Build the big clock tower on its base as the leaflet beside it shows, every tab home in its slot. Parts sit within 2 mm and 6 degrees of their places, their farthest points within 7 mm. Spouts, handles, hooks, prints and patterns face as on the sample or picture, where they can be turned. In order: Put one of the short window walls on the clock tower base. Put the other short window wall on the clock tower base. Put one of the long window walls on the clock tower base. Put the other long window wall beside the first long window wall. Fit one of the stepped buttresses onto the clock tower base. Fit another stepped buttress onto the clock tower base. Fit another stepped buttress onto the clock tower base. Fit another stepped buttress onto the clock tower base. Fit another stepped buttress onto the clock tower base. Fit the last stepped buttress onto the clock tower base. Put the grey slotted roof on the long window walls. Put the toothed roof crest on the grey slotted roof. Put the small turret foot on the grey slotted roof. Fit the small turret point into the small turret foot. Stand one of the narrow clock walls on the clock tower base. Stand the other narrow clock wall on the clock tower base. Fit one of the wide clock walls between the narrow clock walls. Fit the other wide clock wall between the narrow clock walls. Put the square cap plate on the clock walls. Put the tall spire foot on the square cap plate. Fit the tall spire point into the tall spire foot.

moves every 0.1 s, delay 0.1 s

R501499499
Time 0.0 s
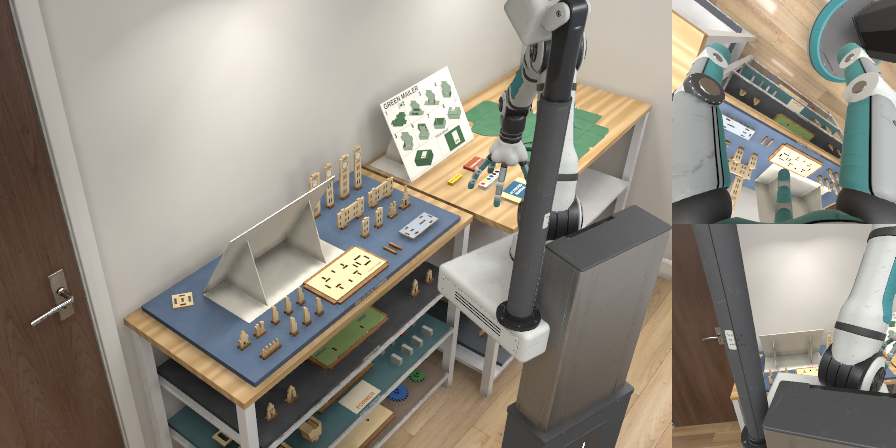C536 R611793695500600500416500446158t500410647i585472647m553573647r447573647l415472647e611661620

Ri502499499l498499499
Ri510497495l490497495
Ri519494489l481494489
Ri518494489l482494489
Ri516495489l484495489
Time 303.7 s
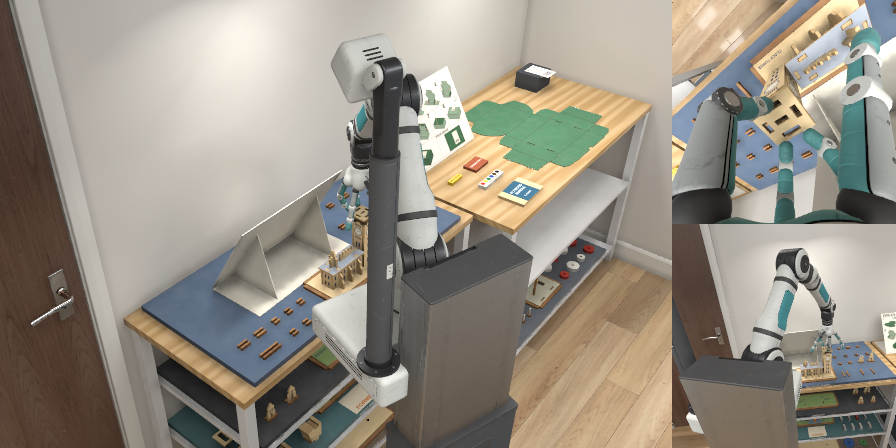C536 R512817703500600500423500564049t500468646i597468642m517528645r483528646l411471645e529691624

hold
hold
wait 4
R502505498499500500500
R503510498
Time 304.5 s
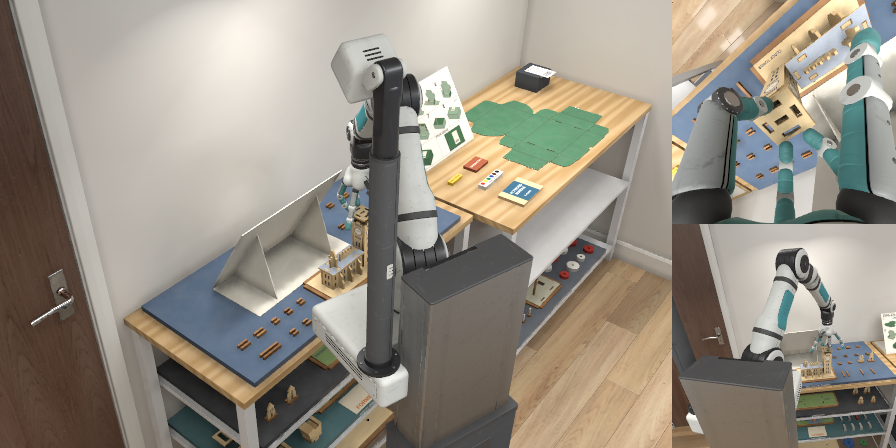C536 R512817703500600500423500564049t500468646i597468642m517528645r483528646l411471645e529691624

R502507499499500500500
hold
hold
hold
hold
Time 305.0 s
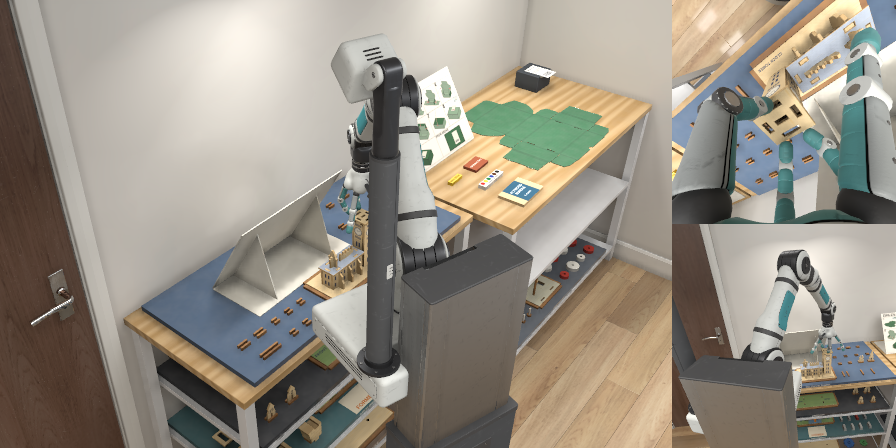C536 R513820702500600499423501564049t500468646i597468642m517528645r483528646l411471645e528692626

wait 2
R501503499
R501507499
R501505500
hold
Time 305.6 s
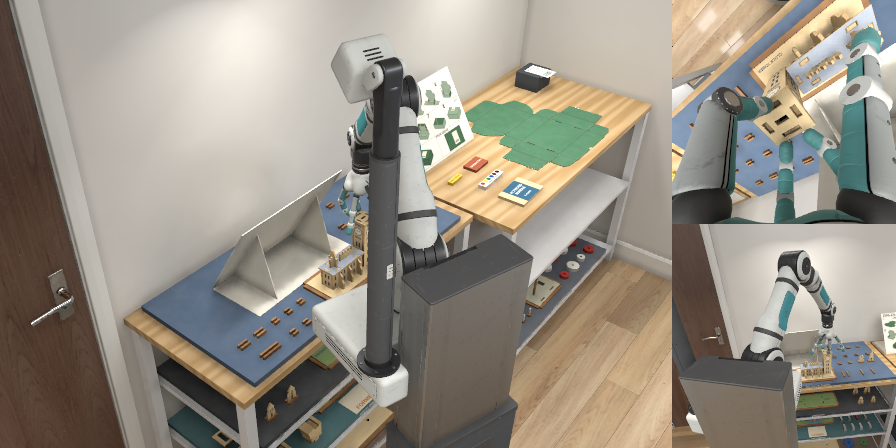C536 R513821702500600499423501564049t500468646i597468642m517528645r483528646l411471645e528693626

R501502499
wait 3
R501504499
R501506499
hold
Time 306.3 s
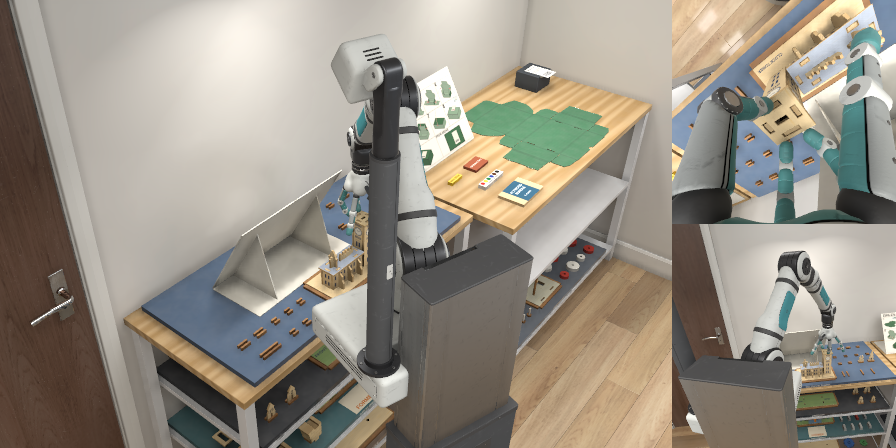C536 R513822702501600499423501564049t500468646i597468642m517528645r483528646l411471645e528694627

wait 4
R501502498
R501500498i503499498
R501499498t500506498i504499497m500495499r500494498l494498497
Rt500500499i510497492m503499501r497499500l487496492
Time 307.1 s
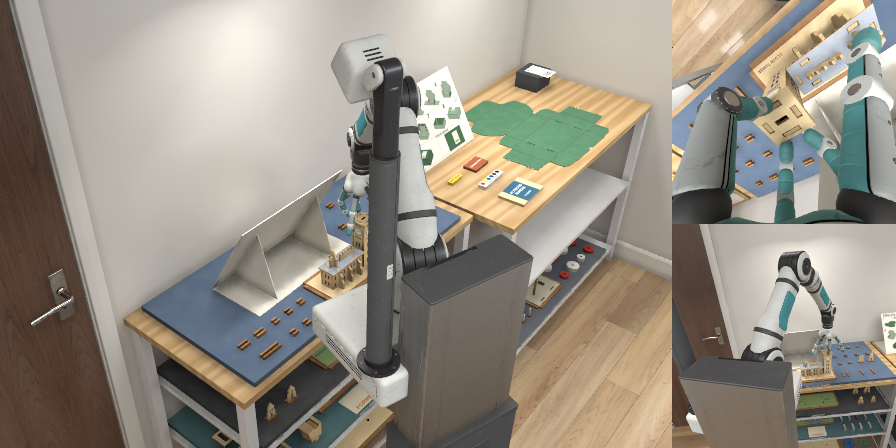C536 R513822702501600499423501564049t500468646i598468641m517528645r483528646l411471645e528694627

Rt500496501i509497493m505502502r495502501l482494489
R501499499t500495501i515495488r495502501l486495490
Rt500494502m503502501r496502501l490497492
R501499499i508497493m501501500l493498494
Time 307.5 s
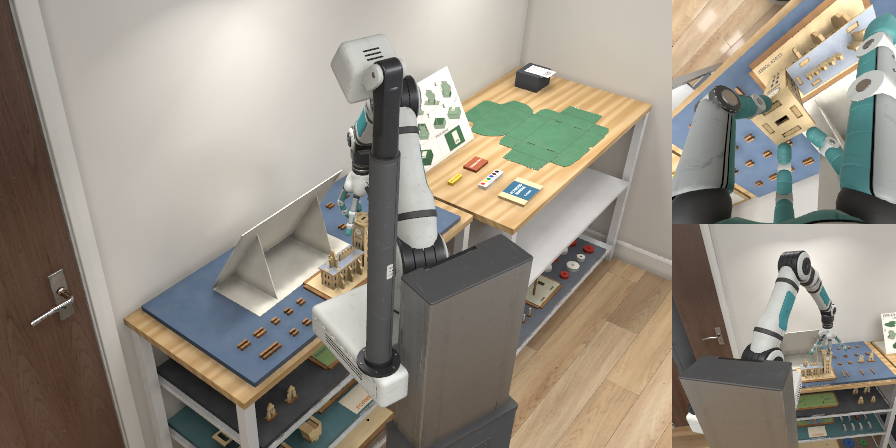C536 R513822702500600499423501564056t500464646i608465634m521529647r479529646l393465634e528693627

R501497499t500499500r499501500
R501495499t500501500
R501494499
R500493499
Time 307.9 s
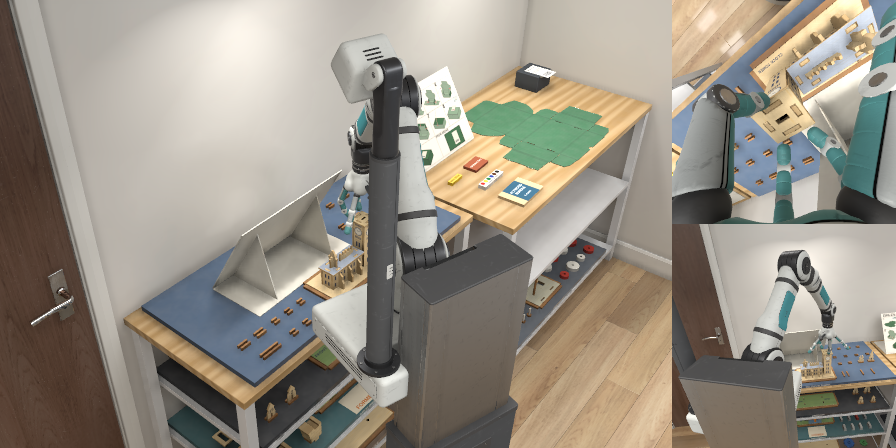C536 R513821702500600499423501564059t500462647i613463629m522530647r478530647l388464629e528693626

R500495500
hold
R501499499
hold
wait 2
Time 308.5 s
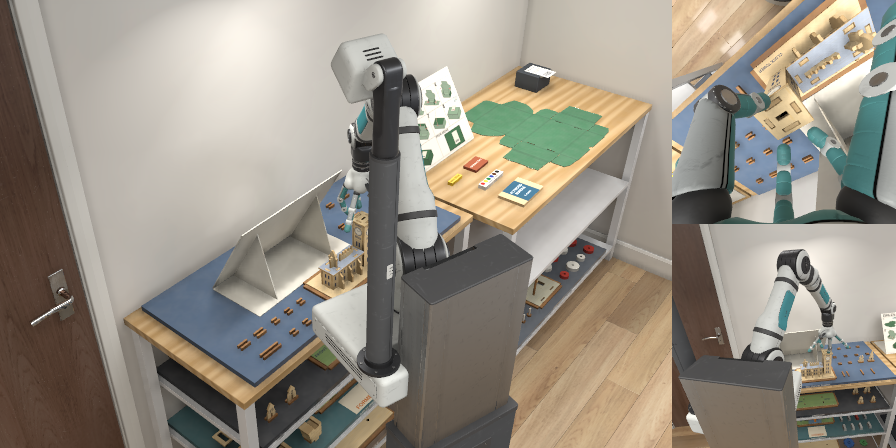C536 R513819702500600499423501564059t500463647i613463629m522530647r478530647l387463629e529692625

hold
R501492500t500504500m498497500r502497500
R501486500t500508500m496494500r504495500
R500489499t500510500m494492500r506492500
Rt500511500m493491500r507491500
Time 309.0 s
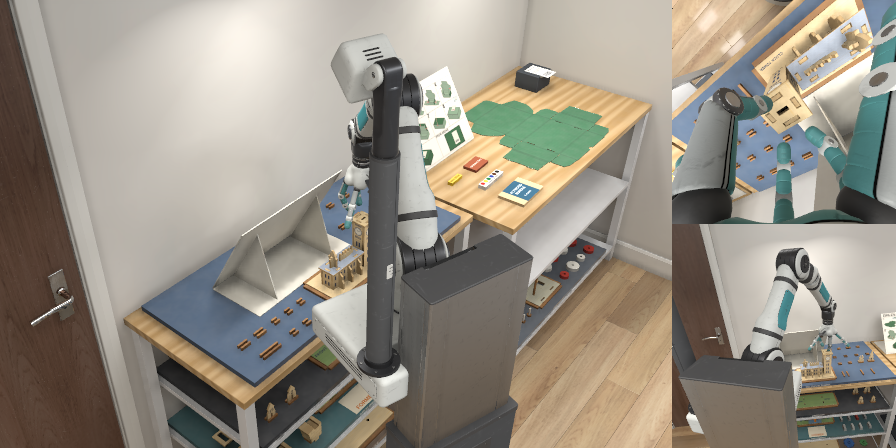C536 R513816702500600499423501564050t500469647i613463629m519526647r480527647l387463629e529691624

Rt500511500m493490500r507490500
Rt500506500m497495500r506491500
R501499499t500505500m497495500r503496500
Rt500503499m498498499r501499499 B501496500
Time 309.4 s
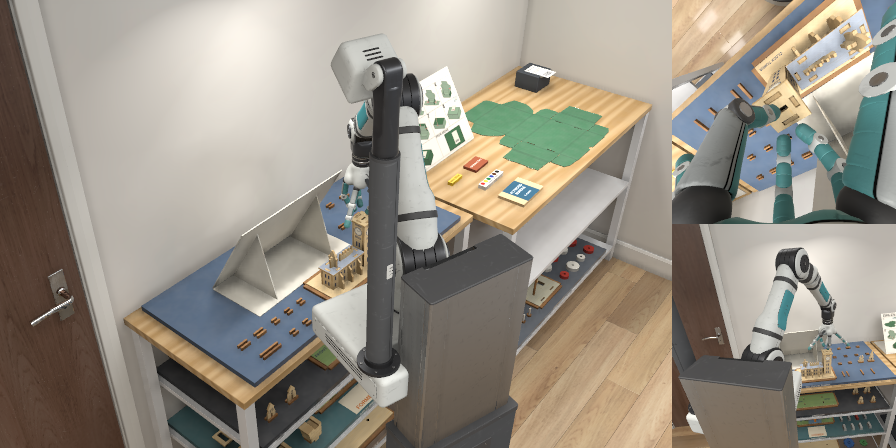C536 R513816702500600499423501564026t500480647i613463629m513518647r487517647l387464629e529691624

Rt500506498i498501502m496495498r503497498l502501502 B504487500
Rt500501500i499500500m499498500r501498500l499500500 B508476500
B512464500
Ri501500499 B515454500
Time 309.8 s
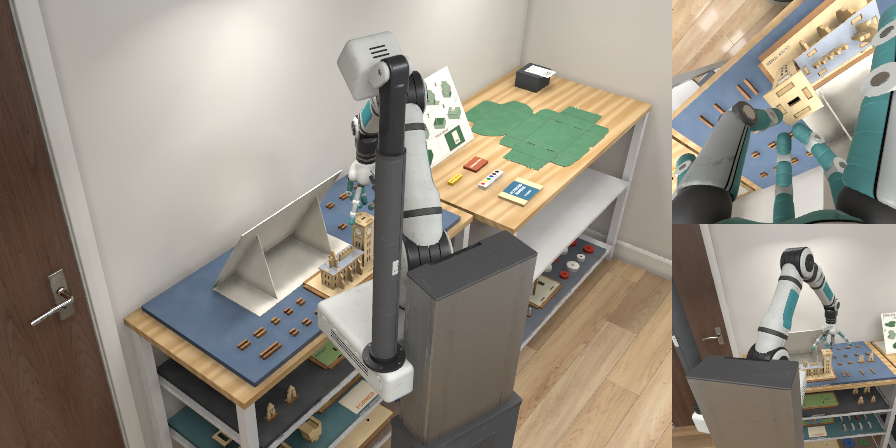C536 R517815708501600499423501564019t500484646i611464630m511514646r489515646l387464629e532691628

Rt500499500 B517447500
B518444500
B519442500
B519443500
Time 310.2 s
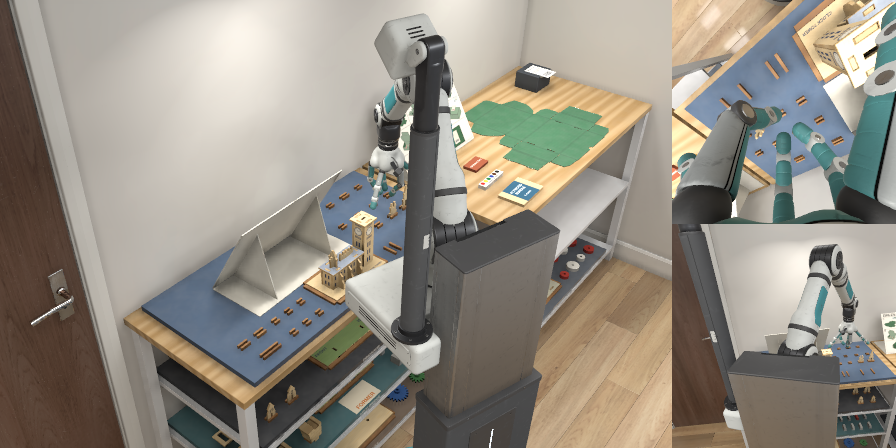C536 R534816727500600499423501564020t500482647i613463629m511514647r489514647l388464630e548691646

B517446501
B515452501
B513460500
B510471499
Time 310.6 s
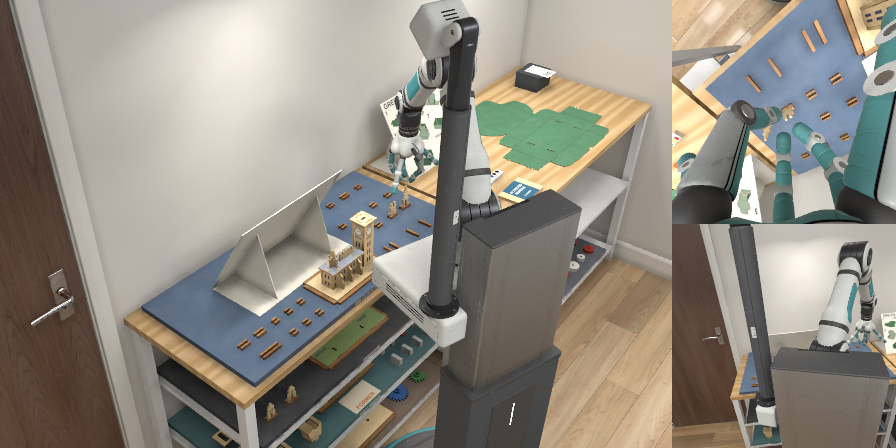C536 R549816746500600499423501564020t500482647i613463629m511514647r489514647l388464630e564691666

B506482500
hold
hold
hold
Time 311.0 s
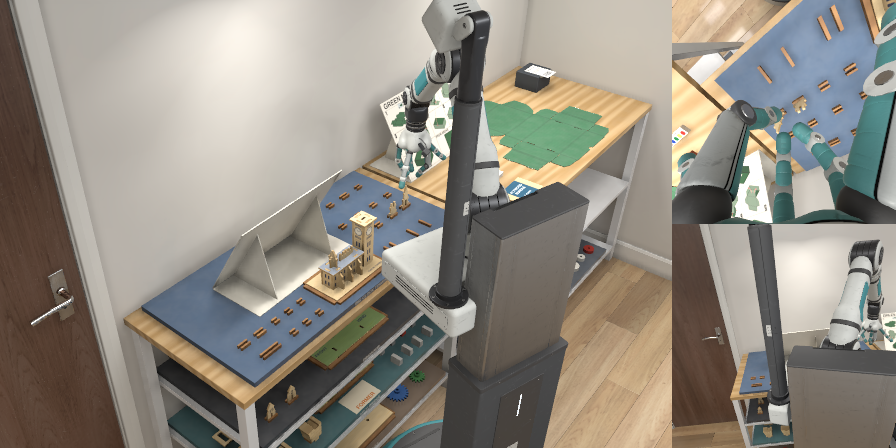C536 R554816752500600499423501564020t500482647i613463629m511514647r489514647l388464630e570690673

hold
hold
hold
hold
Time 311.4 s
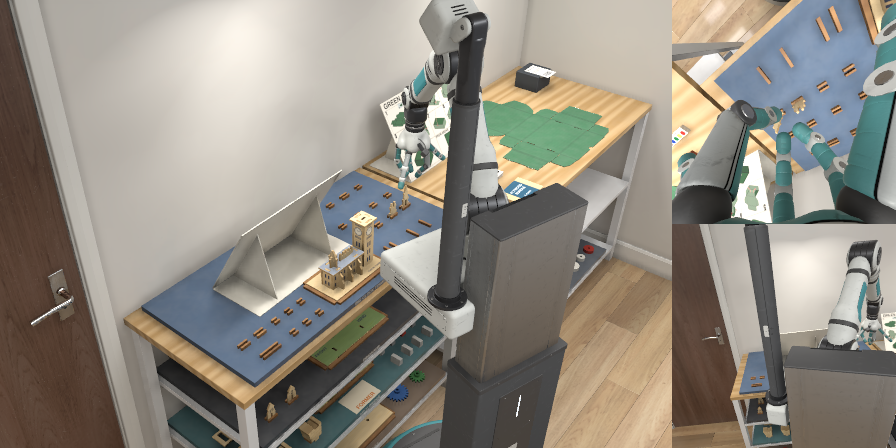C536 R553816751500600499423501564020t500482647i613463629m511514647r489514647l388464630e569691673

hold
R500500500
R495504504
R490510509
R485520513
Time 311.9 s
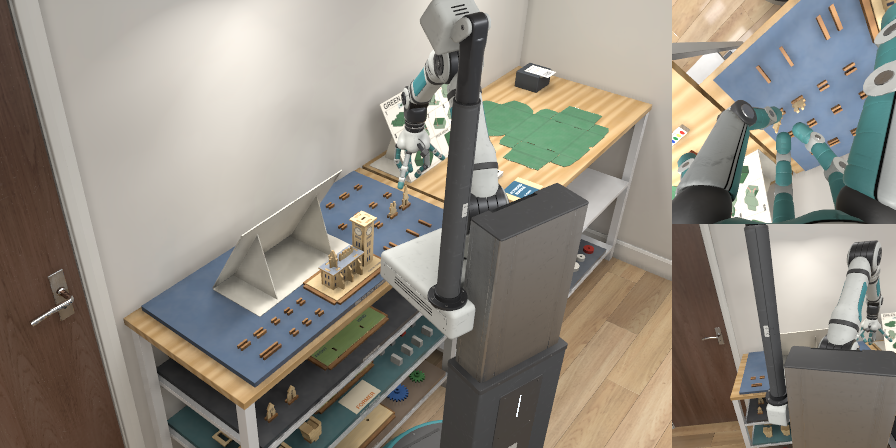C536 R552816752500600499423501564020t500482647i613463629m511514647r489514647l388464630e569692674

R481529516501500500500
R481534517
R483536515
R487538511501500501500
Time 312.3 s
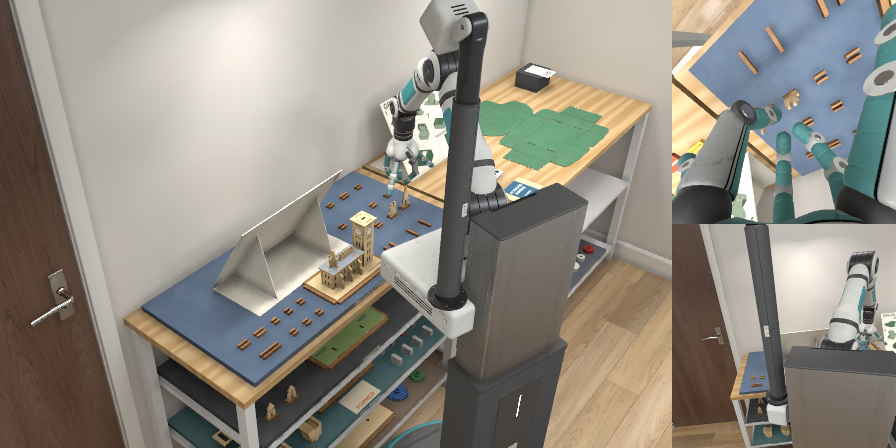C536 R544828759501600499423501564020t500482647i613463629m511514647r489514647l388464630e564701683

R491538508
R496530504
R499521501501500500500
R500510499
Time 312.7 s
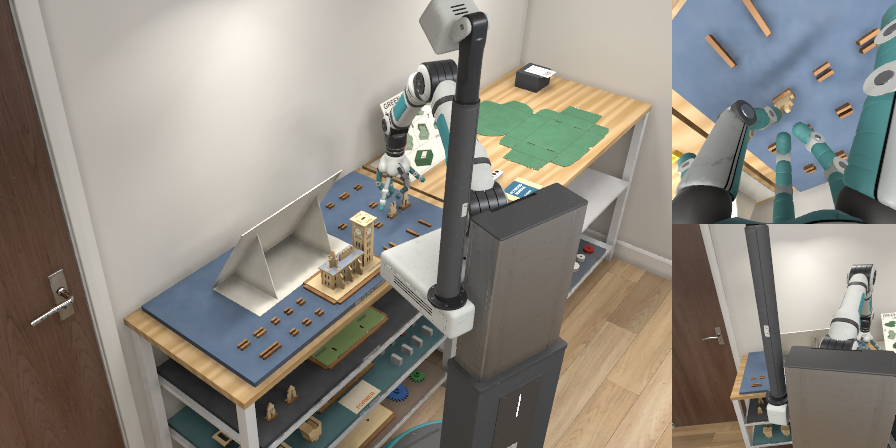C536 R540845763500600499423501564020t500482647i613463629m511514647r489514647l388464630e560713691

hold
R501499499
hold
hold
hold
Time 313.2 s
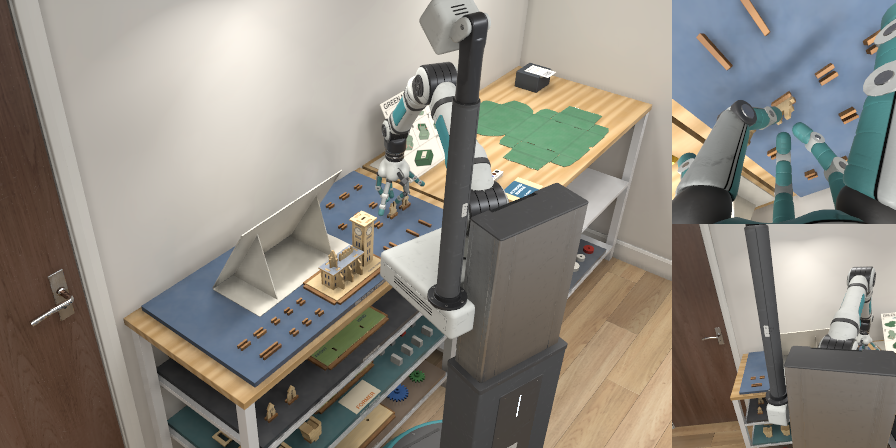C536 R540848763500600500423500564020t500482647i613463629m511514647r489514647l388464630e560714692

R501509500
R501520501500501500500
R500524501
R500521500
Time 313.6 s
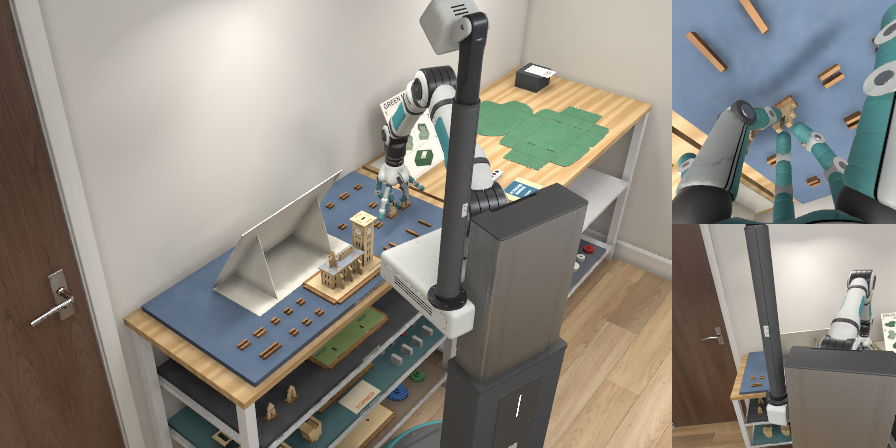C536 R540854764500600500424500565020t500482647i613463629m511514647r489514647l388464630e559717694

R501512499
R501503499
hold
Rt500502500m498498500r502499500
Rt500505500m496496500r503496500
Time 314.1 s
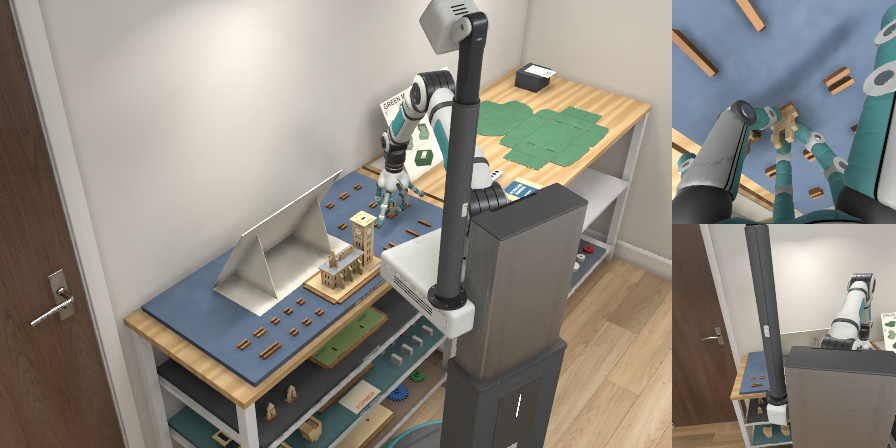C536 R540858764500600500424500565020t500482647i613463629m511514647r489514647l388464630e559721696

Rm496495500r503496500
Rt500505500m496495500r503495500
Rt500505500m496495499r504495500
Rt500505500m496494500r504495500
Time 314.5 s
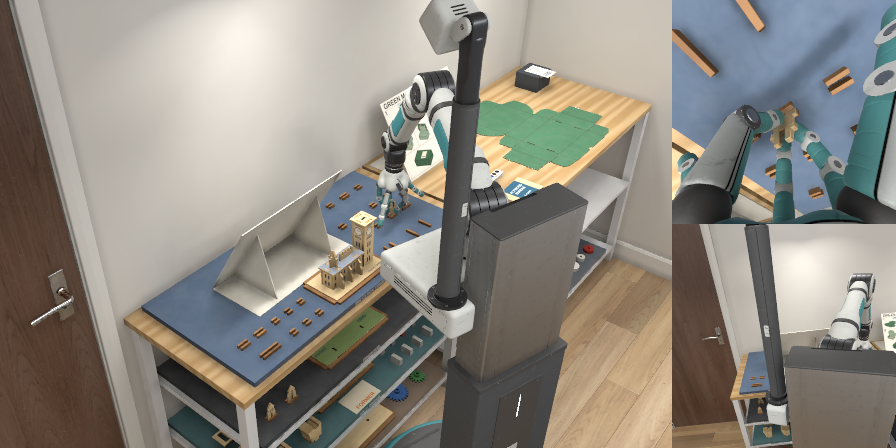C536 R540858764500600500424500565010t500487647i613463629m507510647r492511647l388464630e559721696

Rt500501500m496495502r505494501
Rt500507496i499500501m495494495r505494495l499499499
Rt500520486i495501504m487483484r512484485l502500501
Rt500531475i494502505m482476474r518476475l505501504
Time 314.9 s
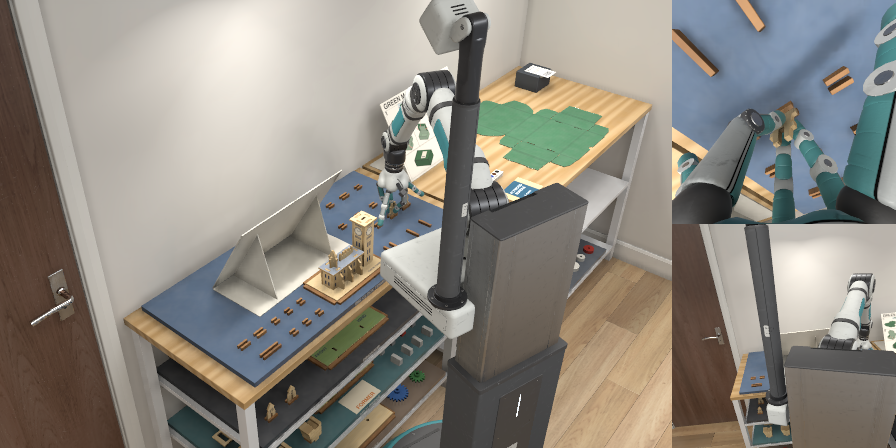C536 R540858764500600500424500565005t500489647i613463629m506507651r493508650l388464630e559721696

Rt500532472i494502505m481475473r519475474l506502505
Rt500531474i494502505l506502505
Ri494502505m481474475l506502505
Ri494502504r518474475l506502505
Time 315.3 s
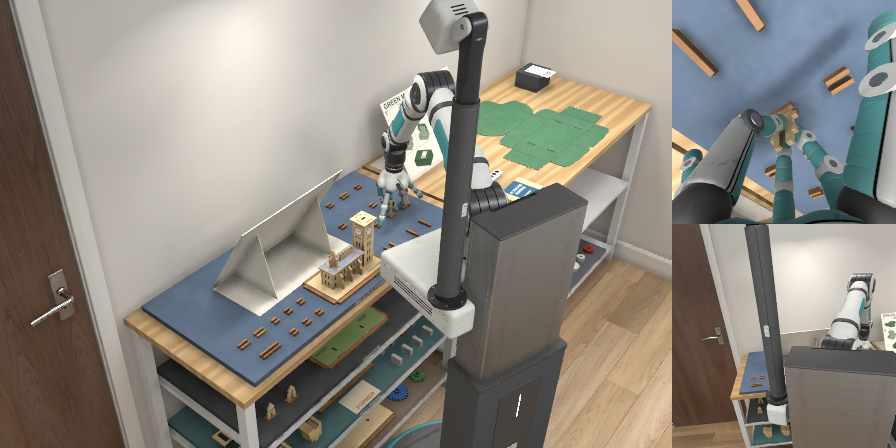C536 R540858764500600500424500565002t500492645i606465635m505507647r495508647l394465635e559721696

Ri494502504l506502504
R501497499i494502504
R501491499i493502504
R500483499i493502504l504501502
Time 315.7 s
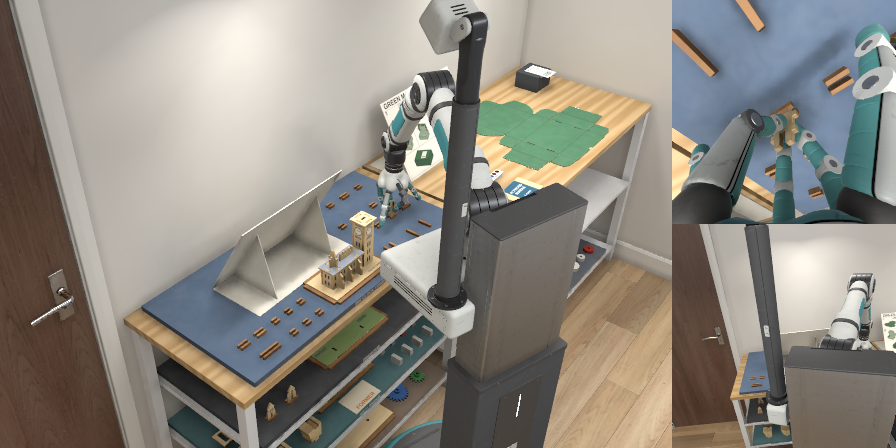C536 R540858764500600500424500565002t500492645i599468640m505507647r494508647l402468641e559721696

R499473496i494502503l505502503
R497465492i495502503l505502503
R494461483
R490459476
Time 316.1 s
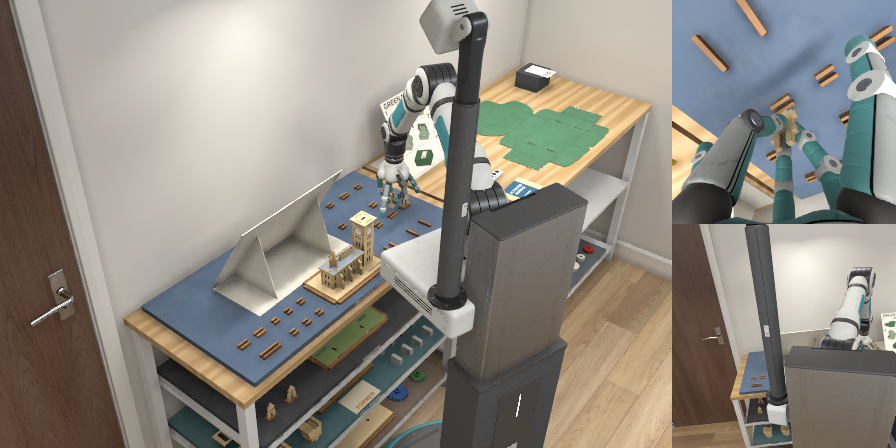C536 R539847762500600500424500565002t500492645i591470644m505507647r494507647l406469643e560713692

R488462470m482475476l502501501
R486466467
R485469464
R485472462
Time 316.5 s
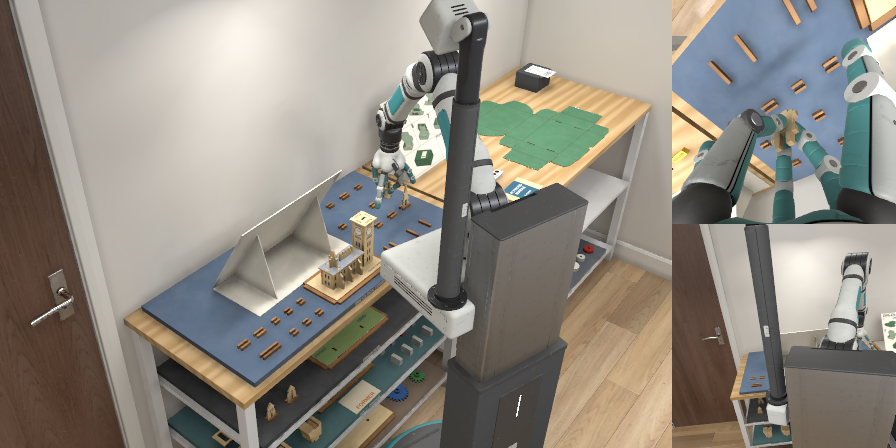C536 R534831750500600501424500565002t500492645i589471645m505508647r494508647l408470644e559699679

R484474461
R483475460500499501500
R484477460
R484478459
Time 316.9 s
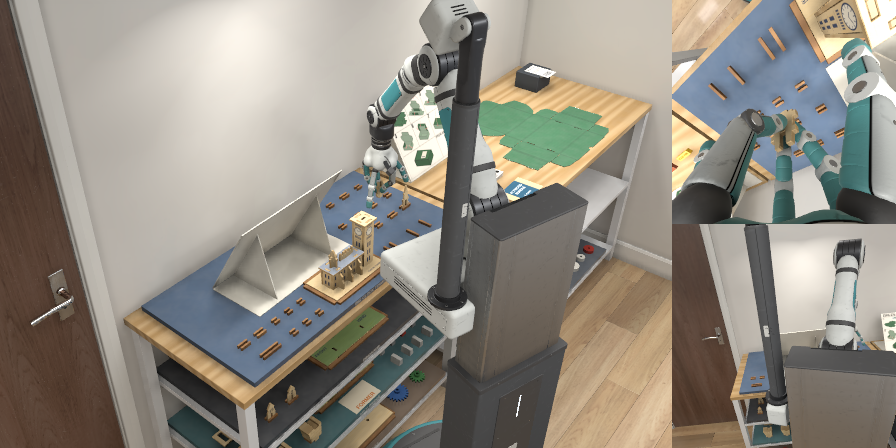C536 R526819733500600501424499565002t500492645i589471645m505508647r494508647l409471644e559687664

R483480458499500500500
R483482458
R483488458
R484496460
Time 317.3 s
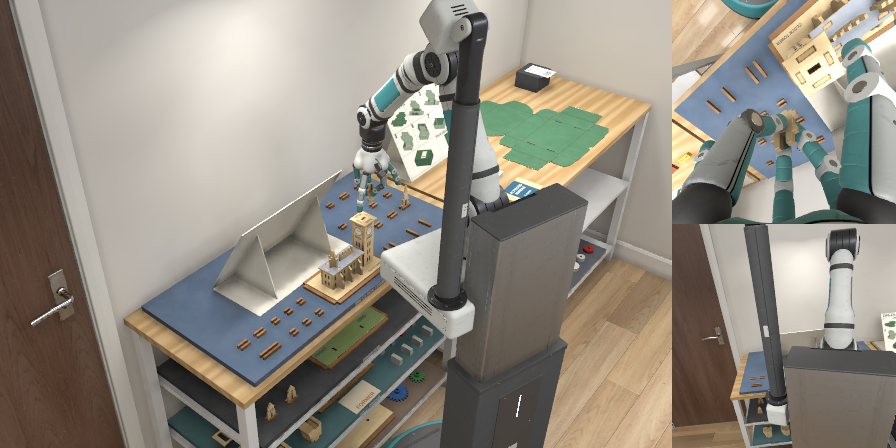C536 R519810714500600501424499564002t500492645i589471645m505508647r494508647l409471644e561680650

R489507473
R496514487t500531474m482476477l502500500
R500510496
R501503499
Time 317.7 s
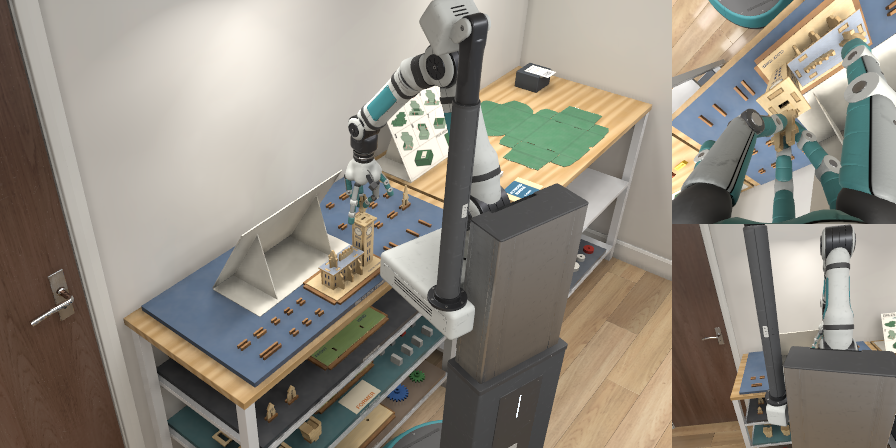C536 R513812702500600501424500564002t500493645i589471645m505508647r494508647l409471645e560679645

hold
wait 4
R502499500
hold
hold
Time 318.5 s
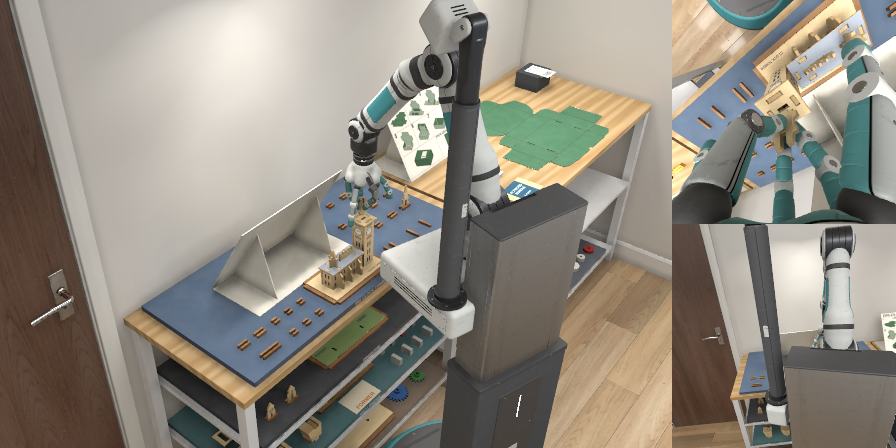C536 R513813702500600500424500564002t500493645i589471645m505508647r494508647l411471645e559679646

R502500499502500502500
R503502499504499503500
R503505499504499504500
R503508499503500503500
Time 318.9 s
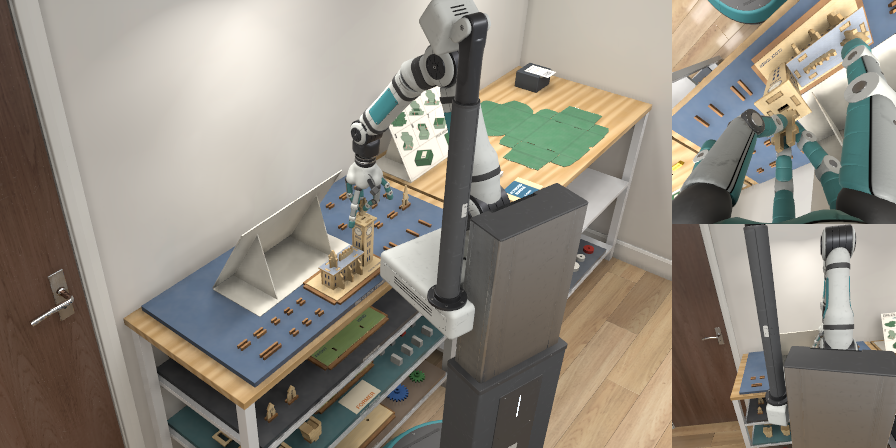C536 R514814701497600504423495564002t500493645i589471645m505508647r494508647l411471645e560678645

R502505499t500531473m482476478r519473474l500500501
hold
hold
R502499500
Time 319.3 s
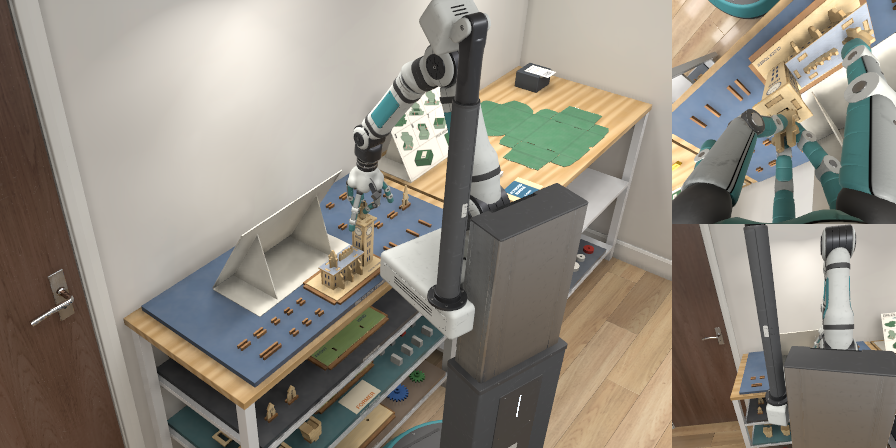C536 R514816701495600506423492564002t500493645i589471645m505508648r494508647l410470645e560678645

hold
hold
hold
R501500499502500503500
R501500499504500505500
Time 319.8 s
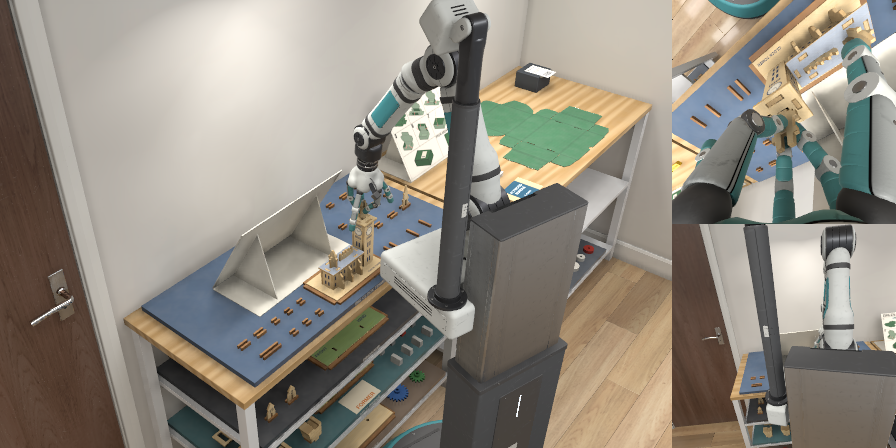C536 R514816701495600506423493564002t500493645i589471645m505508648r494508647l411471645e560678645

hold
hold
hold
hold
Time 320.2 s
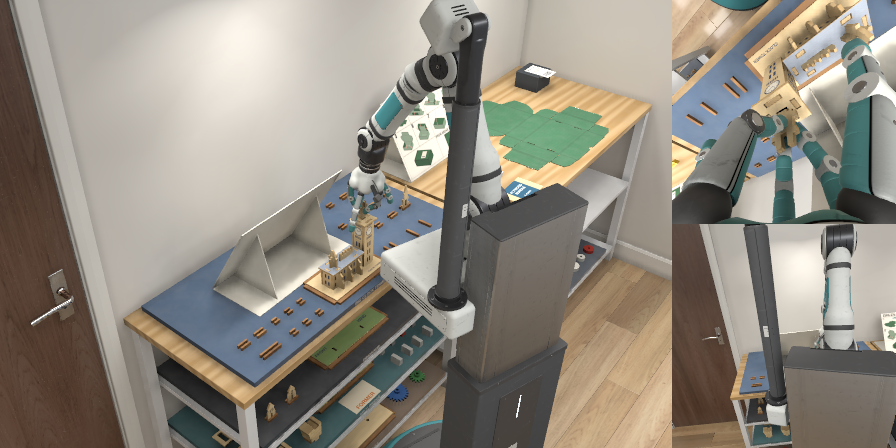C536 R514817701491599509424487563002t500493645i589471645m505508648r494508647l411471645e561678643

hold
hold
hold
R502502500500499501500
R502505500
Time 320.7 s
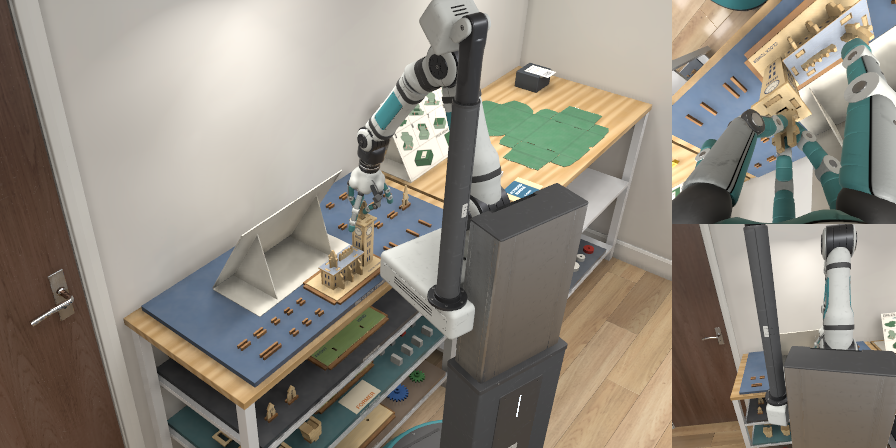C536 R514817701491599509424487563002t500493645i589471645m505508648r494508647l411471645e561678643

R502504499
R502504499r519472473l500500499
hold
hold
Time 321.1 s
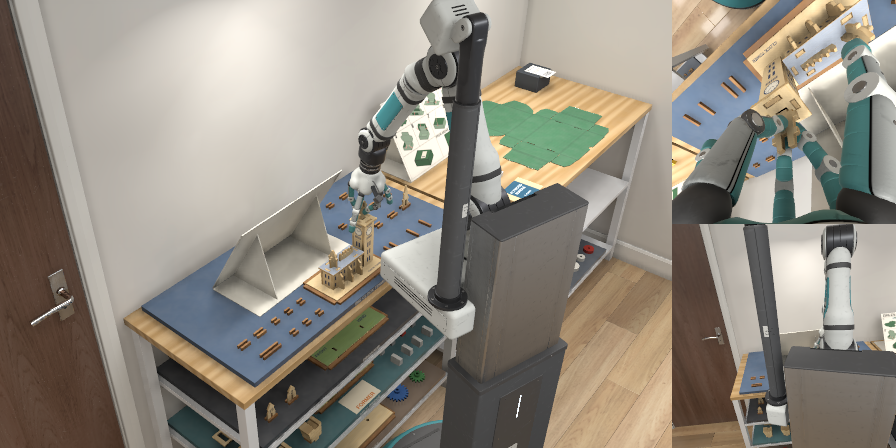C536 R514817701490599509423486563002t500494644i589471645m505508648r495508647l411471645e561678644

R502500499
R502496499
hold
R501497500
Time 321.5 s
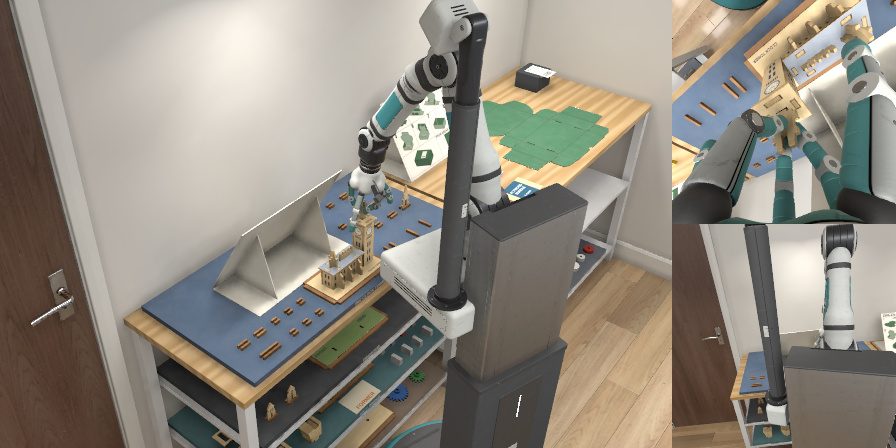C536 R514816701490599509423486563002t500494644i589471645m505509648r494508647l411471645e562678643

hold
Rm483476478r520472472l500500501
hold
hold
R502500499502500502500
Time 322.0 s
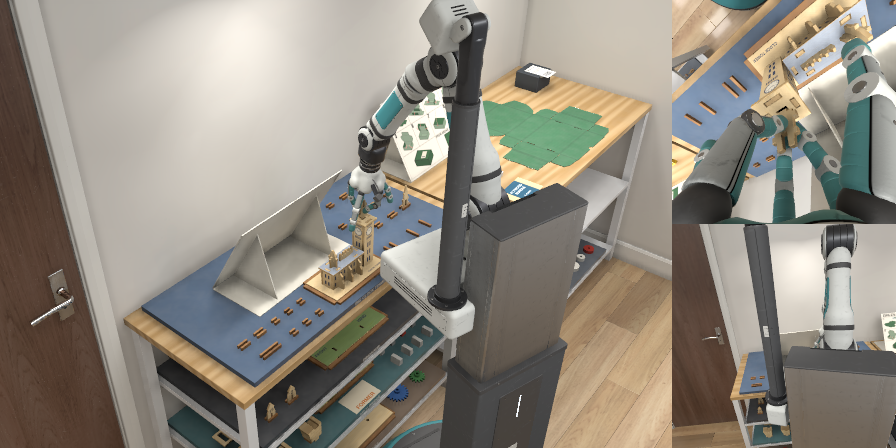C536 R514816701490599509423487563002t500494644i589471645m505508648r495508647l410470645e562677643

R503500499503500504500
R503500499502500503500
hold
hold
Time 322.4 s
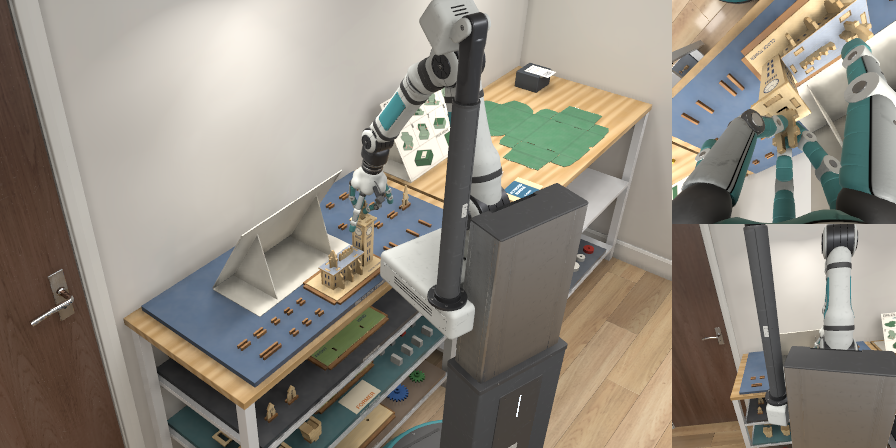C536 R514816701486598512424482562002t500494644i589471645m505509648r495508647l411471645e563677642

hold
hold
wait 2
R501503499
R501505499501500500500m482477479r520472471l499500499
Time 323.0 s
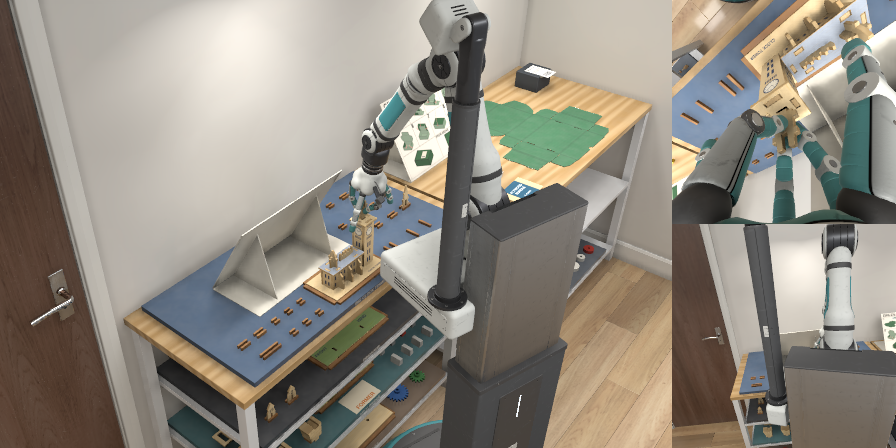C536 R514817701486598512424482562002t500494644i589471645m505509648r495508647l411471645e563677642

R502504500
hold
Rt500529475r520471471l501500500
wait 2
R502504499
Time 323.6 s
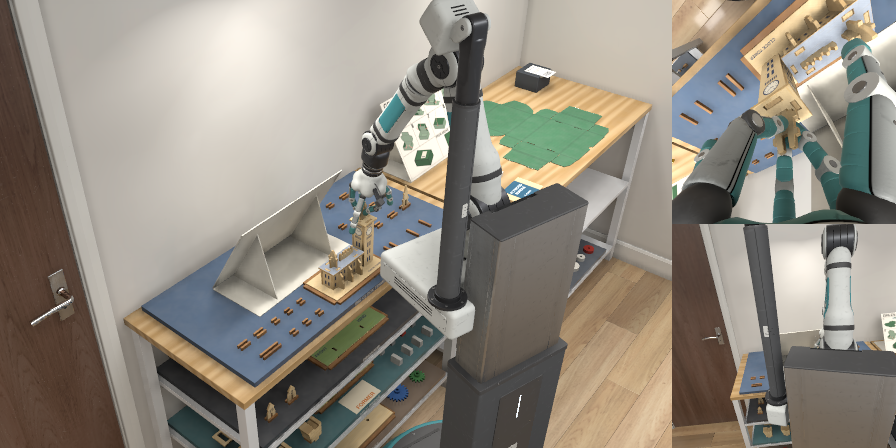C536 R514818701486598513424481562002t500494644i589471645m505509648r495509647l411471645e562677643

R501507499
R501506500
hold
hold
Rt501528476r520470470
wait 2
R502502499
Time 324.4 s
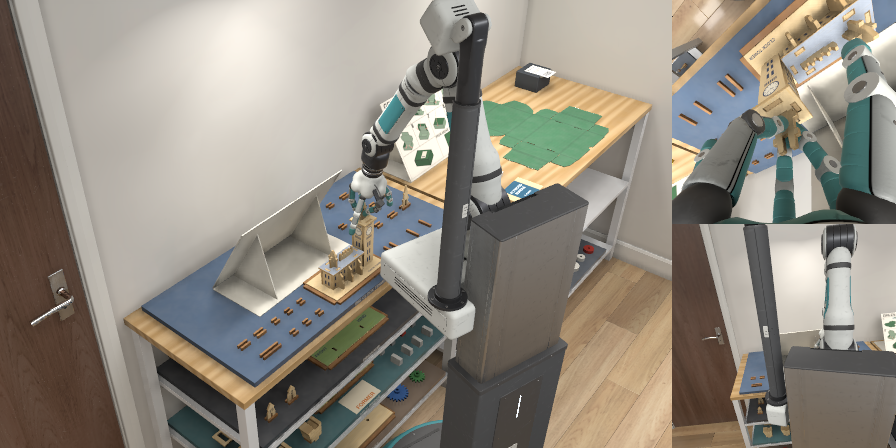C536 R514819701486598513424481562002t500494644i589471645m505509648r495509647l411471645e562678643

R502500499t500522483m486481485r516476479
Rt500508495m495493496r506491494
Rt500499500m500500499r501500500
Rm500500499r500500499
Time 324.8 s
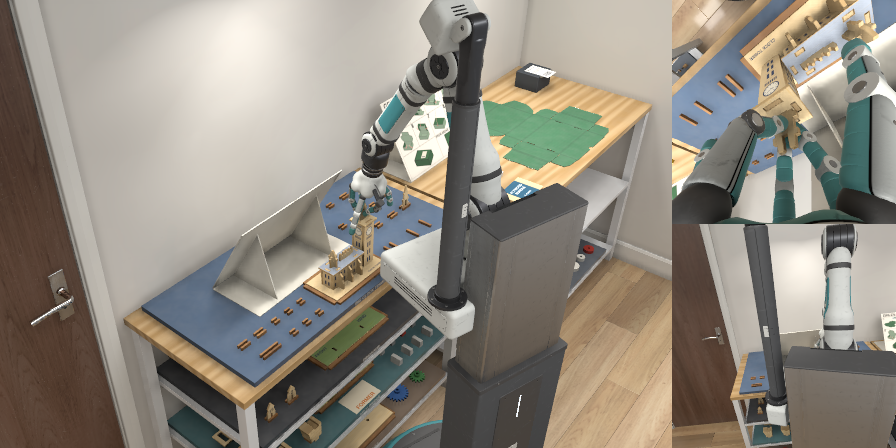C536 R514819701486598513424481562003t500494644i589471645m506510648r494509648l411471645e562677643

Rm500500499r500500499
Rt500500499m500500499r500500499
Rt500497499m501501499r499501499
R502499500500500501500t500496499m501502499r499502499
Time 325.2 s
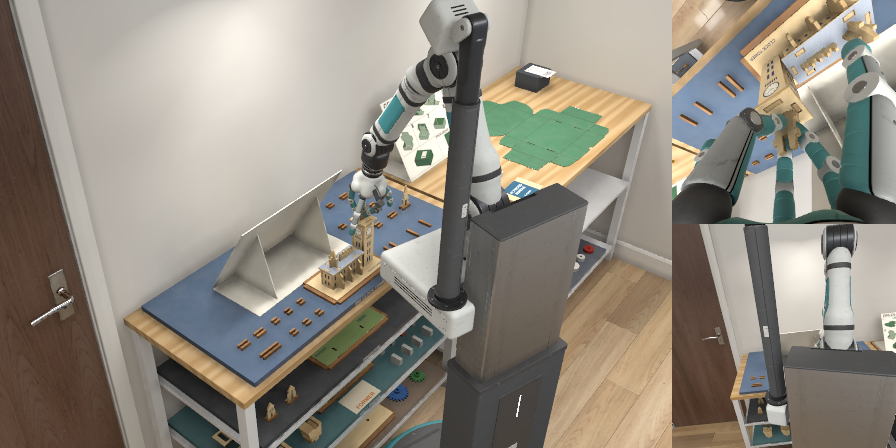C536 R514819701487598513424482562008t500492644i589471645m507512649r493511648l411471645e562678643

R502499500
Rt500497502i509497495m502502500r499501500l491497495
Ri513496492m501500500r499500500l484495491
Rt500498502i517494489m501499499l484495491
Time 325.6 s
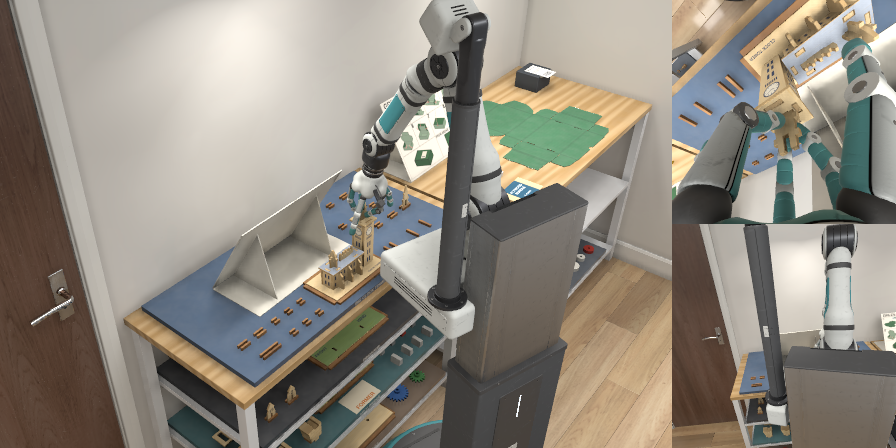C536 R514819701486598513424481562013t500488644i591470645m508513648r492513647l410470644e562677643

Ri513496491m500499499l488496492
Rt500499501i510497492r500499500l491497492
Rt500499501l495499496
R501498499i504499496
